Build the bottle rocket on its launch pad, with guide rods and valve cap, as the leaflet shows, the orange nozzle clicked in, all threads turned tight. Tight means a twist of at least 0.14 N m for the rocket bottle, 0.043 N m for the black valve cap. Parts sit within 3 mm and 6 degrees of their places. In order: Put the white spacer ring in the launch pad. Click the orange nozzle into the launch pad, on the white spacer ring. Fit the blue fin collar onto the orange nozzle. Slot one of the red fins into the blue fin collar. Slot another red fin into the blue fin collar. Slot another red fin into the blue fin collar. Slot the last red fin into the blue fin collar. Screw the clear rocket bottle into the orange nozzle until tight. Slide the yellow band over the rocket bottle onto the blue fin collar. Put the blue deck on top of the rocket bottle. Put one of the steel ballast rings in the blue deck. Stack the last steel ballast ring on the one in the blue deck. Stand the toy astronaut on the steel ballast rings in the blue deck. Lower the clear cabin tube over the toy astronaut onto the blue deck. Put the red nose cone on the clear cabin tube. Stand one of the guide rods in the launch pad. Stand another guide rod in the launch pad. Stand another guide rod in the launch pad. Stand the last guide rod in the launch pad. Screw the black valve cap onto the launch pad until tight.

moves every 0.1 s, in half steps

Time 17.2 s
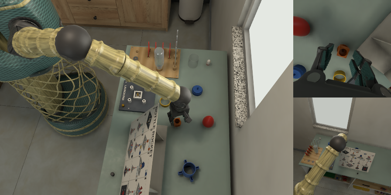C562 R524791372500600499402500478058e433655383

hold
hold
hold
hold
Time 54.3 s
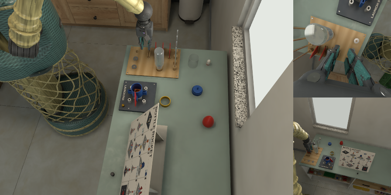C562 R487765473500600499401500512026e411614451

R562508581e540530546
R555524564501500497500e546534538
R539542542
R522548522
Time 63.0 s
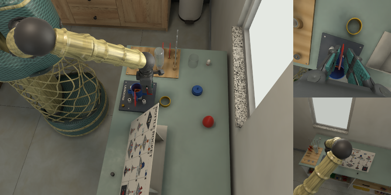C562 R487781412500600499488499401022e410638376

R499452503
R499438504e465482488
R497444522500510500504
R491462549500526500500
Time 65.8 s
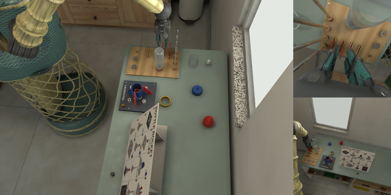C562 R508778485501600500401501512026e431630460

hold
R500512500
R500526500
R500538500
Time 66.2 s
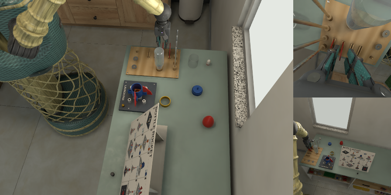C562 R508780485501600500401501512026e433632460

R498544501
R498542501
R500534500
R500524500
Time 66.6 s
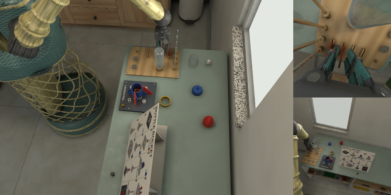C562 R508789485501600500401501512026e437637462

R498516501
hold
hold
R500500500500500500474
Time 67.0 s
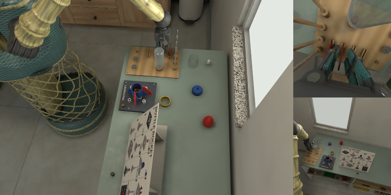C562 R508791485501600500401501512026e438638463

R500500500
hold
hold
hold
hold
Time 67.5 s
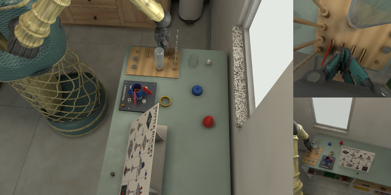C562 R508792485501600500401501512003e438638463

R500484500
R498468501
R493456498500502500500
R482456497500506500500e471468488
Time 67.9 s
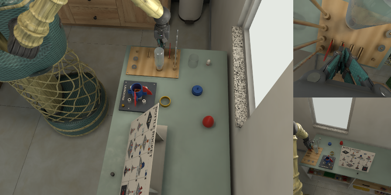C562 R507785485501600500401501513003e435634462

R453462492500518500500
R422470486501530502500
R405474479500540500500
R402478471500544500500
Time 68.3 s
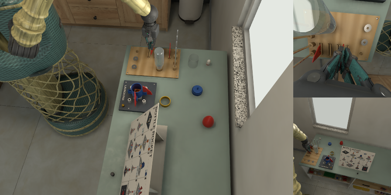C562 R490778481502600500407502537003e423624464

R413482459501544502500
R429482443501546504500e450464489
R446482431501546502500e460470480
R456480424499546503500e466474480
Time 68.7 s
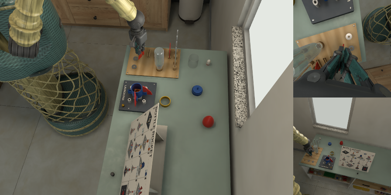C562 R476774467501600501425501566003e411615462

R465480419499546503500e470478480
R469482418499546503500
R470482415498546501500
R470482415498544501500
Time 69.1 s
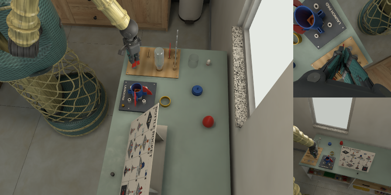C562 R469770449501600500452500588003e405611457

R472480414500544500500
R472482414501546502500e478488478
R472482414499546503500e482492497
R470482415499546503500e488496521
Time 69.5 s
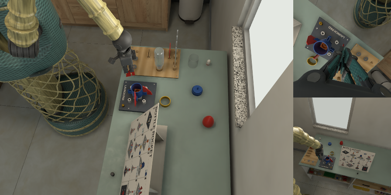C562 R462766430501600501485499599003e400608453

R471484419498544501500e499502534
R476494426498540501500e508506525
R483516449498528501500e524512503
R491536473498514501500e536516486
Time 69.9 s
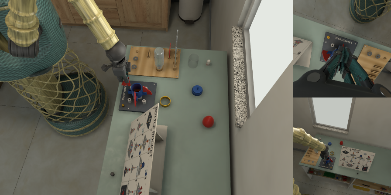C562 R458766417501600501510499599003e401609455

R497542490e536518482
R500536500e530516482
R501524502e521512487
R500514500500500500500e510506491
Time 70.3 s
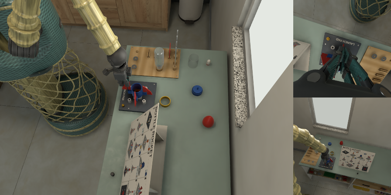C562 R457774416501600500512500599003e408612451

Re504504494
hold
hold
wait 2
R499502503
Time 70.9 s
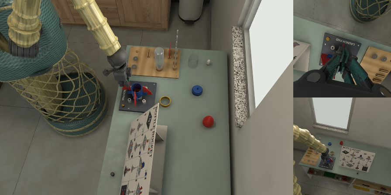C562 R457774416501600501512499599003e408612451

R499506503498502501500
R501510502
R501510502
R500510500
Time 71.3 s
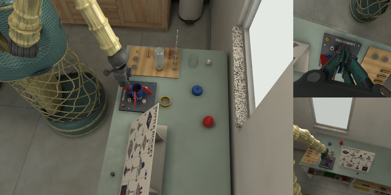C562 R457776416500600500513500599003e410614451

R498510501
R500510500
R500510500
R500510500
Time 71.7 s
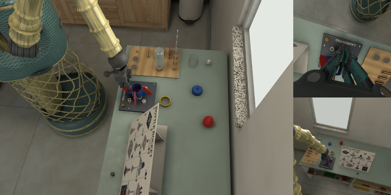C562 R457778416500600500513500599003e412615450

R499512503
R499510503
R500510500
R500508500
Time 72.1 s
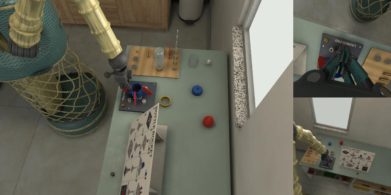C562 R457781416500600500513500599003e414616449

R500506500
hold
hold
R500500500
hold
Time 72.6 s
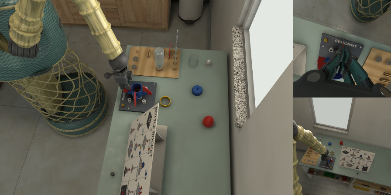C562 R457782416500600500513500599003e415616448

hold
hold
R498500501500500500516
hold
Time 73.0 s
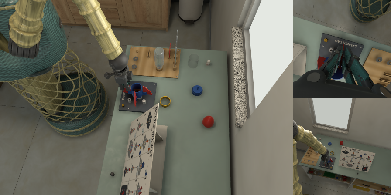C562 R457782416500600500513500599019e415616448

hold
hold
R501490502
R501474502
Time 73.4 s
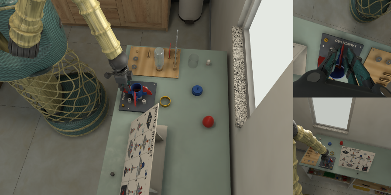C562 R457781416500600500513500599022e414616448

R501454502
R501440502500498500500e454474528
R507444516500490500500
R519460540500478500500
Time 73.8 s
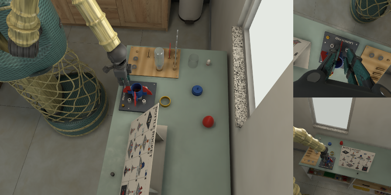C562 R459769418501600500507500600022e405611454

R529478564500468500500
R536492577499460498500
R539498582499456498500
R539500582501456497500e502502514
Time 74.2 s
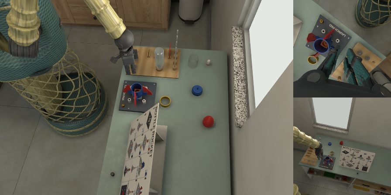C562 R466767435501600499477501597022e403610462

R538502584501456496500e502504508
R540502584501456496500e506506511
R538502584499456498500e509508516
R540500584499454498500
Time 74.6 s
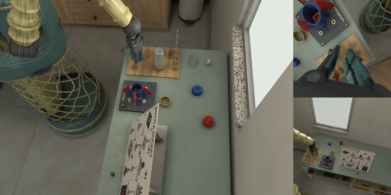C562 R475768454503600499446503584022e404612467

R540500584499454496500
R539500582499456496500
R544502578499456498500
R551502574499456498500
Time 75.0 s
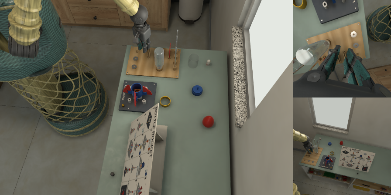C562 R483768469505600498424505564022e407615472

R564502561499456496500
R575502549499456496500e542526488
R588502538499456498500
R600502524499458498500
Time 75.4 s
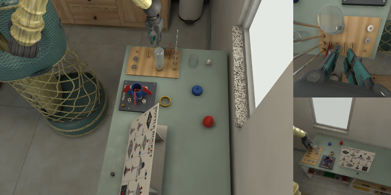C562 R502769482506600499405506531022e416621472

R597508514499464496500
R581520509499470496500
R554528505499478496500
R526532502
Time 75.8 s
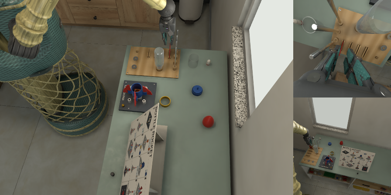C562 R517772484508600499401508512022e428630469

R506528500
R498518501
R498508501500500500500
hold
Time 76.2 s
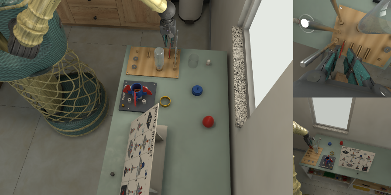C562 R518777484508600499401508511022e431632469

hold
hold
R499514498
R499528498e516514499
R500540500e521520499
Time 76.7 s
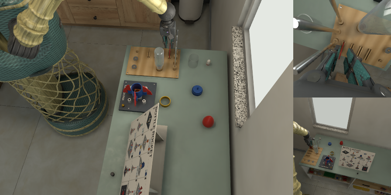C562 R518780484508600499401508511022e433634469

R501546502499500498500e522524503
R498544501
R500538500
R500526500
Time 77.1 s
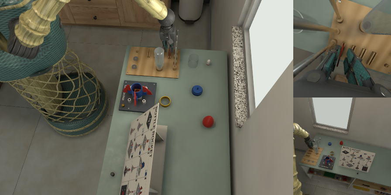C562 R518789484509600499401509511022e437639470

R500516500
R498508501
hold
hold
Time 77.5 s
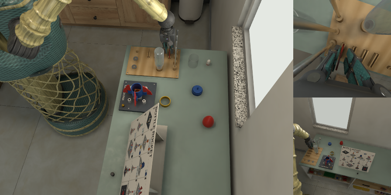C562 R518792484509600499401509511022e438640471

R500498500500500500478
hold
hold
hold
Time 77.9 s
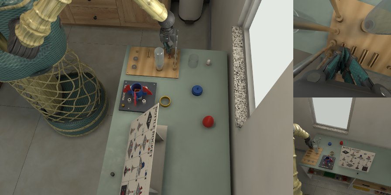C562 R518792484509600499401509511003e438640471

hold
hold
R500484500
R498468501
R493456498500494500500
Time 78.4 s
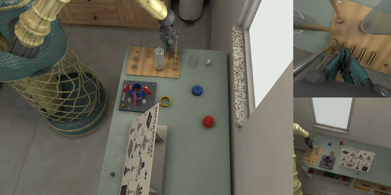C562 R518788484509600499401509511003e436638470

R484454497498484501500
R462462493497462503500
R440472490495442504500
R429478488497432503500e471460436
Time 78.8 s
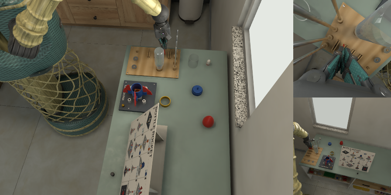C562 R508779482508600499403508478003e430630464

R427482484497430503500e473464429
R427484484495428504500e473468431
R428484486495428504500
R431484483495428504500
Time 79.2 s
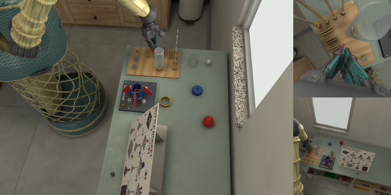C562 R492776478507600499429504430003e423623450

R436484479497428505500
R445486472497428505500
R451484467497428503500e477494411
R457484464497428503500e479500404
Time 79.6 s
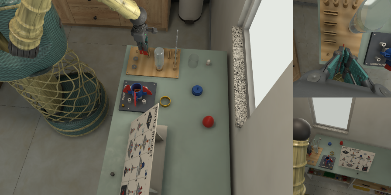C562 R480773472505600500476501403003e418619432

R463484457497428503500e480504399
R472486452497428503500e482512394
R476486447497428503500e480520389
R483486440499428503500e477526385
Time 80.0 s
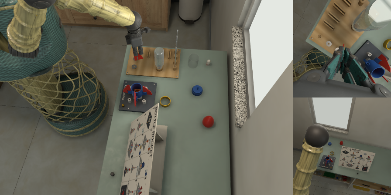C562 R474769461503600500531499405003e413622409

R490484436499428503500e475534384
R497484434499430503500e474542382
R502486430499430503500e472548387
R504486427499428503500e469552392
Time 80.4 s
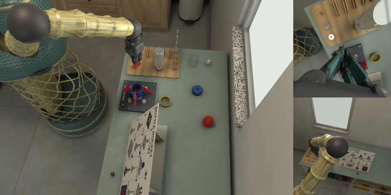C562 R474766447502600501571499430003e407631383

R502486428499428503500e466556397
R502488428499430503500e465556406
R504496434499434503500e470556421
R502518455498454501500e491542453
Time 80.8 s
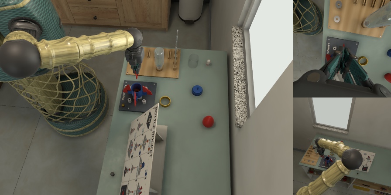C562 R474765430499600501598501480003e399644361

R501538479498476501500
R500542494
R500536500500498500500
R500522500
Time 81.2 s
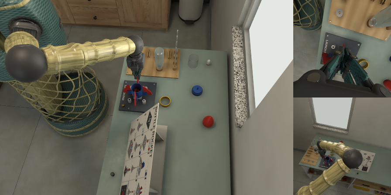C562 R474773428499600500599501487003e402648359

R500514500
hold
R499500503
hold
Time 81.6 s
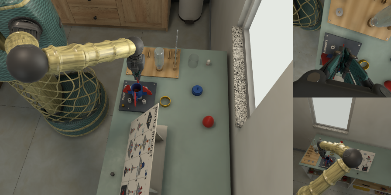C562 R474774428499600500599501487003e403648359

hold
hold
hold
R499500503500502500500
R497500503499504498500
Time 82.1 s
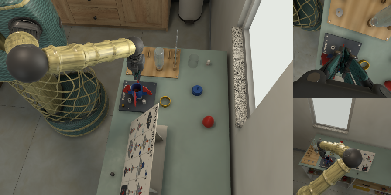C562 R474774429499600500599501486003e403648360

R497500503
R499500503
hold
R501502502
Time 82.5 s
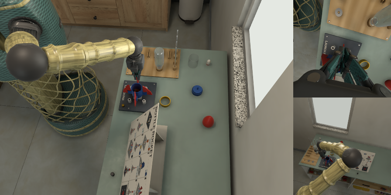C562 R474775429500600500599500485003e403648360

R499506503
R499510503
R500510500e506508498
R500510500e506508498
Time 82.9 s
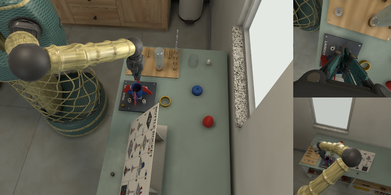C562 R474777429500600500599500485003e404648360

R500510500500502500500e506506500
R499510503
R499510503
R498510501
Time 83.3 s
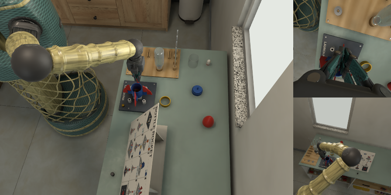C562 R474779429500600500599500484003e406649361

R500508500
R501508502
R501510502
R498508501
